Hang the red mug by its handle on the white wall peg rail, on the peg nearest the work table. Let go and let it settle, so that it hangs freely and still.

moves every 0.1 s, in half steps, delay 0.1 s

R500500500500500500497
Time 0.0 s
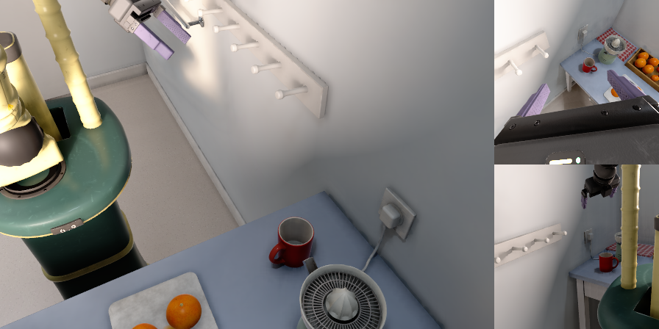C545 R464599430570566474488475404110e410542369

R505506497
R514514491501502501494
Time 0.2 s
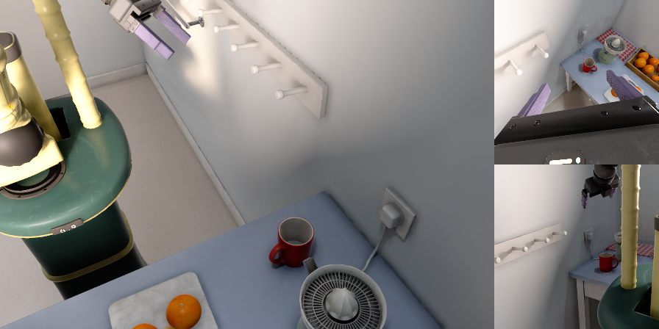C545 R464599430571566474488475404107e410542369

R528528480504504504500
R546546469506506505490
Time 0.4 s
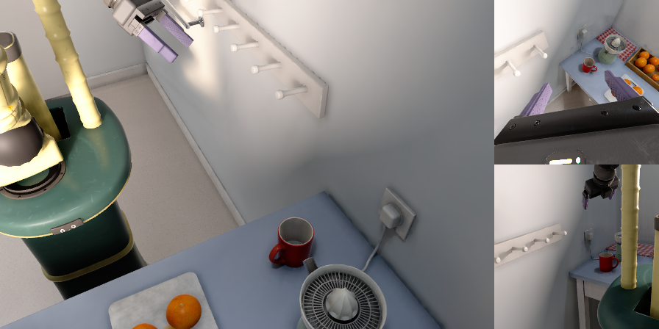C545 R466601428570567474487476404101e411542369

R557558462507508507500
R560562462509508508488
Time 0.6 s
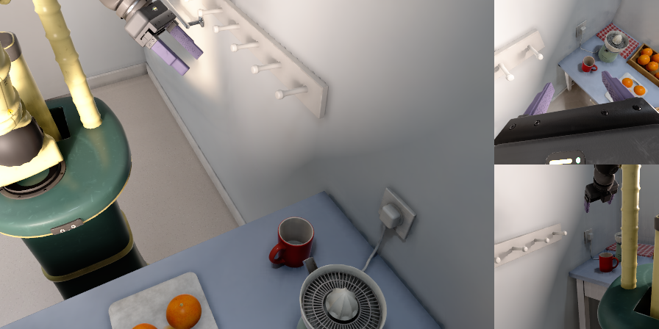C545 R472607424567569473485478404091e413544367

R561562461509508508500e542530476
R563562459507508507489e547536474
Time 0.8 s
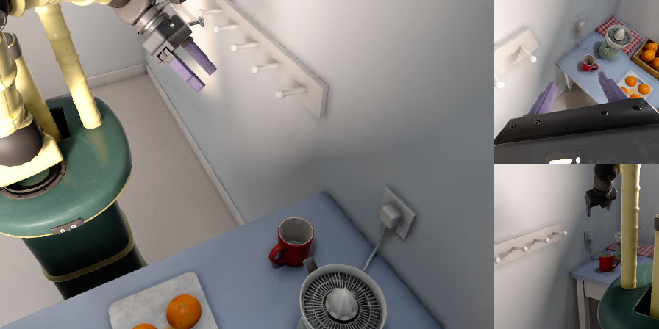C545 R478614420564572474483480404079e416546365

R563564459507508507500e549540474
R561564461507508507489e548542473
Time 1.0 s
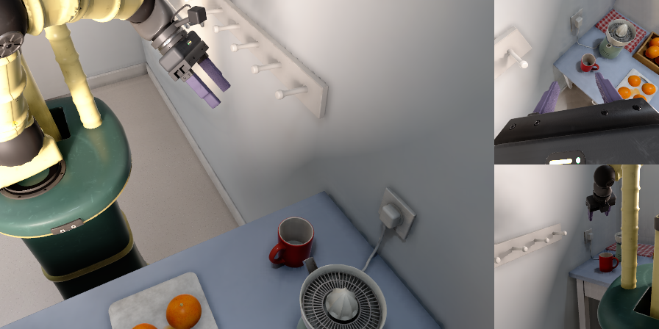C545 R485621416562574474480482404068e421550362

R558566461509510505500e549546471
R558566461510510506492
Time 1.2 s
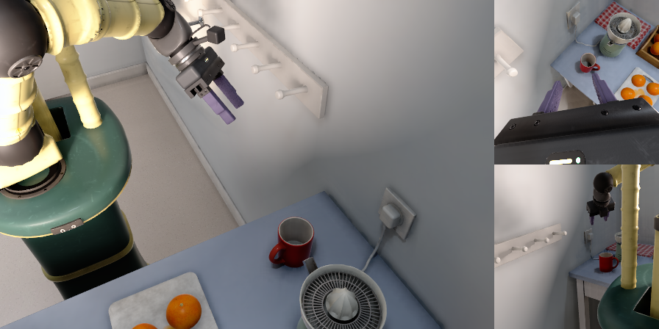C545 R492628411559577474477485404057e427554359

R560566462509508508500
R560568462507508507496
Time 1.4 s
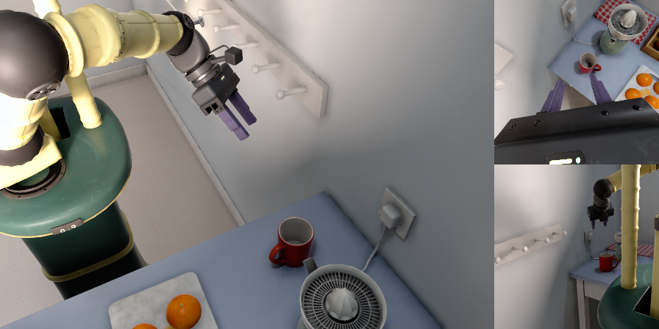C545 R499635407555579475474488404049e432560356

R556570464507510507500
R555570465509510508500e542564473
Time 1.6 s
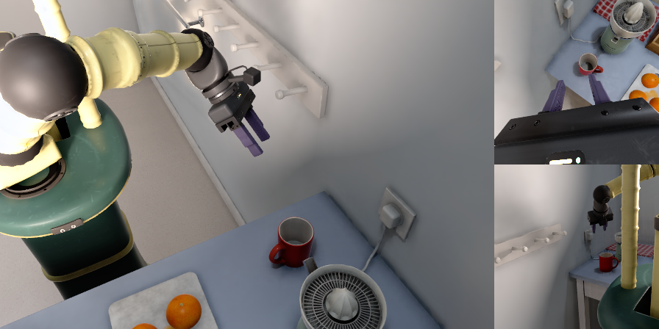C545 R505643403552581475471489405045e437566353

R553570464509510508500e539568473
R552574466509510508500
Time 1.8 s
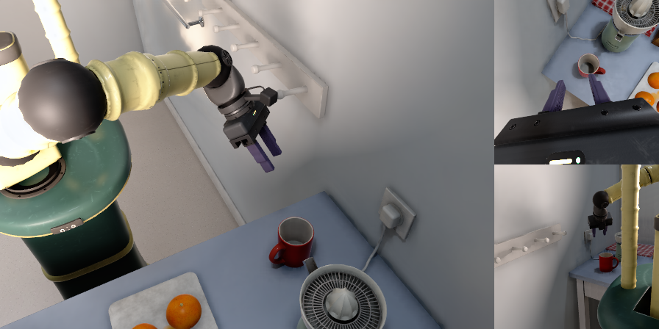C545 R511651399549584476468492406045e442573351

R548578470512512508500
R545578473512512508500
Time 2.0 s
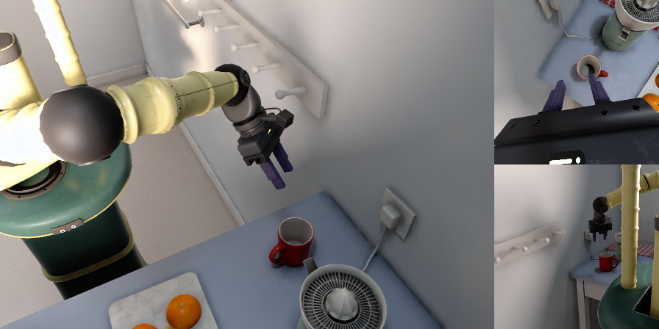C545 R517659395545586477464494407045e446580349

R537576476510512509500
R526570483510510509500
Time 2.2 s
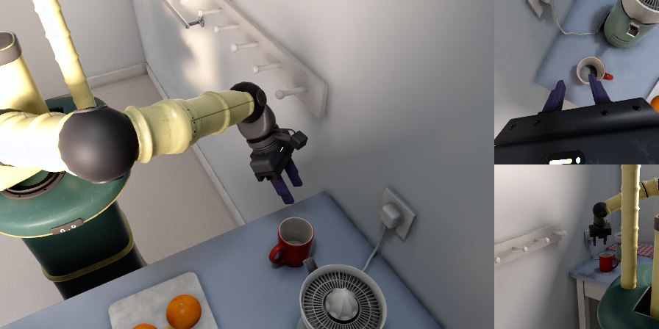C545 R522668392541589479460497409045e450587347

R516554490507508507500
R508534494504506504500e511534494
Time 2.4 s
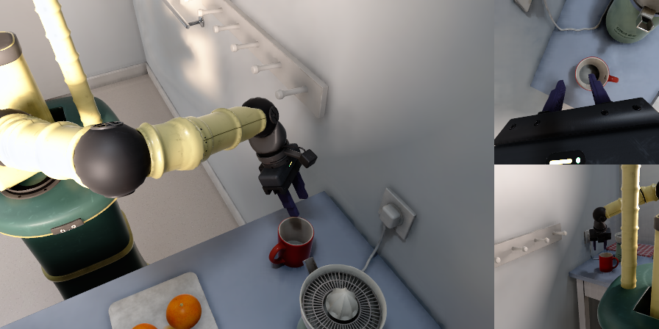C545 R524675390537591481456499410045e453594347

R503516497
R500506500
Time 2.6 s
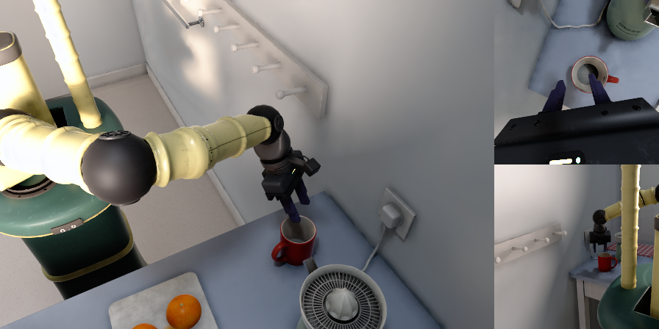C545 R525678390535592481455499411045e454597346

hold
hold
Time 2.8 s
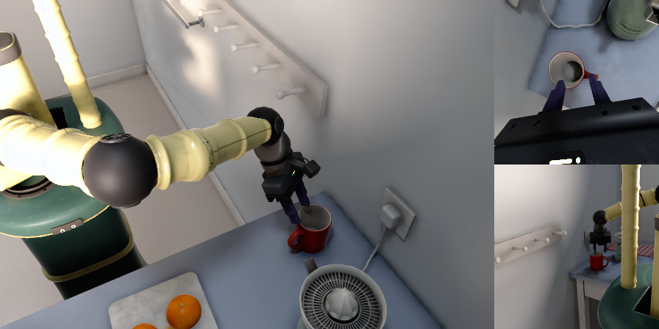C545 R525679390535592481455499411045e454598346

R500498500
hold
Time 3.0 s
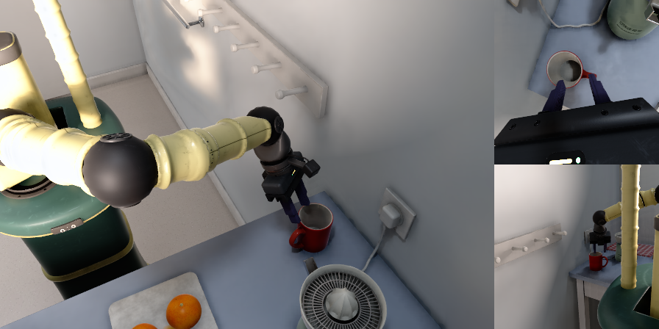C545 R525679390535592481455499411045e454598346

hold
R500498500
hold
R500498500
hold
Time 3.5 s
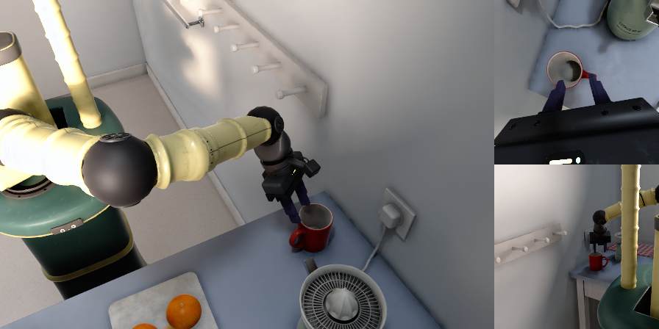C545 R525678390536592481455499411045e454598346

hold
R515500510501498501500
R533500523501496501500
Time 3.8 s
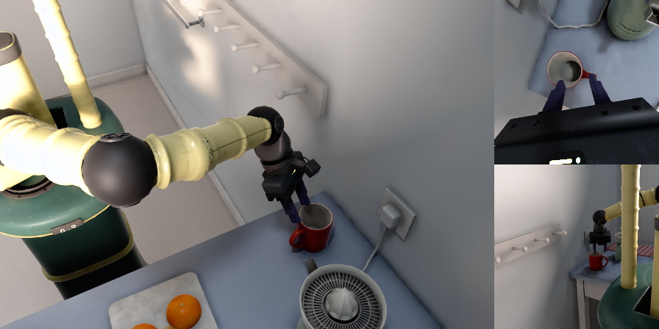C545 R525678390535592481455499411045e454598346

R549500535500492500500
R555506540500492500500
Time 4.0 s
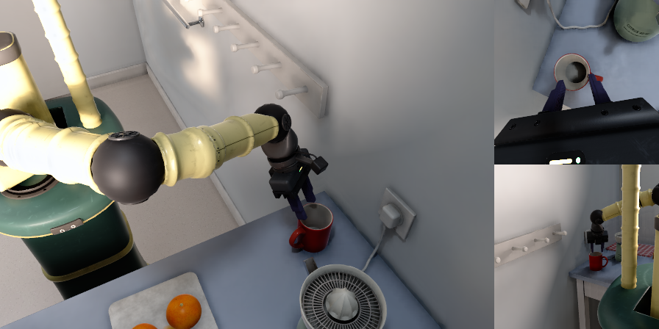C545 R530678393535592483457500410045e456599348

R544526531501494499500
R530546521501494499500
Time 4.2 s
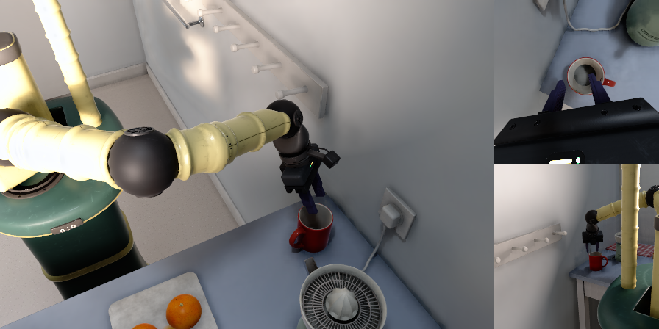C545 R536679398536592484459500409045e460602353

R513554509
R503548503
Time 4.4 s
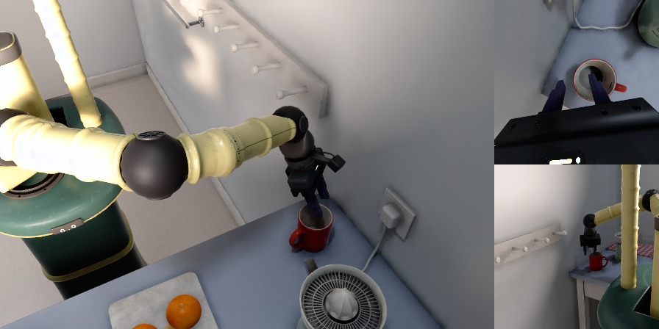C545 R538685399536592485461500408045e463606356

R499532501
R500518500
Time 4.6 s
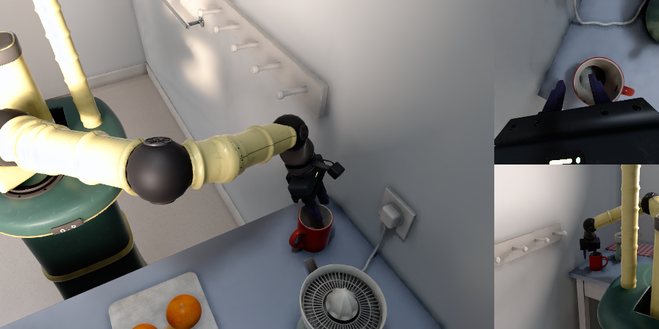C545 R539690400536592485461500408045e464609356

hold
hold
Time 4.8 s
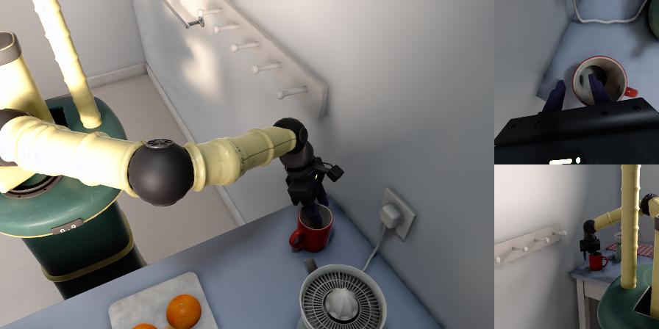C545 R539692400537592485461500408045e464611356

hold
R497500500500500500460
R499500501500500500460
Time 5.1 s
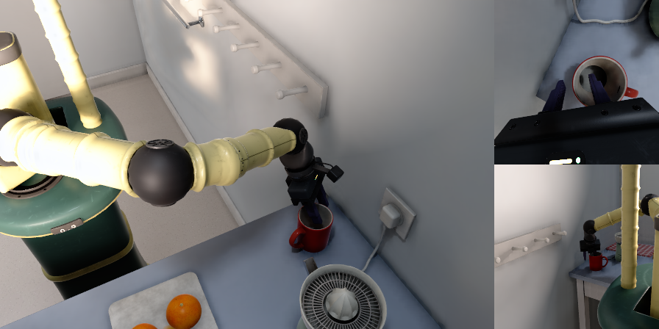C545 R539692400537592485461501408045e464611356

R500500500500500500460
R500498500500500500476
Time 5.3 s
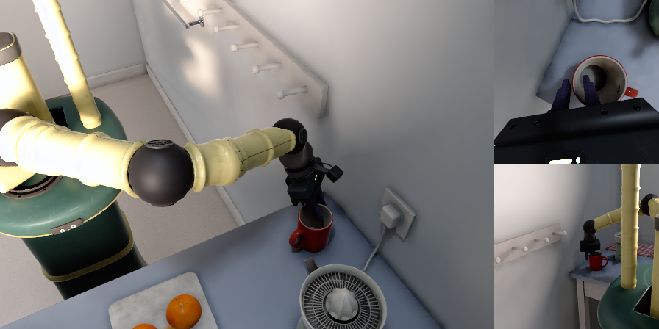C545 R539692400537592485461501408013e464611356

hold
hold
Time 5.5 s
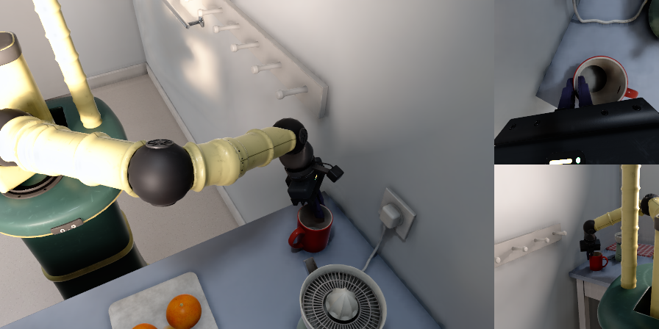C545 R539692399537592485461500408008e464611356

R499498501
R499488501500500500500
R496476502497496500500
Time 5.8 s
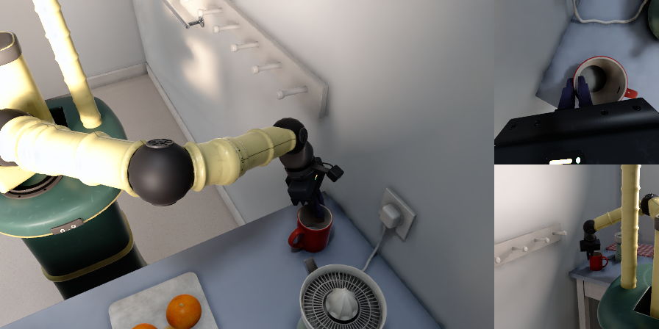C545 R539692399537592485461500408008e464610356

R492466501489486501500
R486462504482478500500e495474503
